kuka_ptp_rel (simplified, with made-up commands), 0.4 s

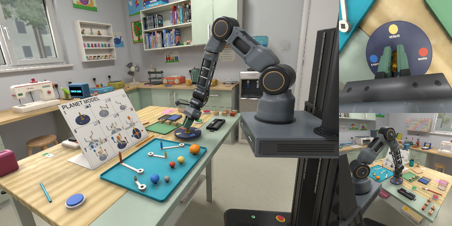R joints 32 39 122 86 27 -143, 455 -148 62, 45 25 -86, 49 -87 1, 10. Torso joints 547. Base. Camera 349 844 437, 18 -94 -28, -98 -17 -8

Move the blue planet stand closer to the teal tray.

PTP_REL {A1 0.09, A2 0.74, A3 -0.18, A4 0.99, A5 -0.01, A6 -1.22}
GRIP(0.0)
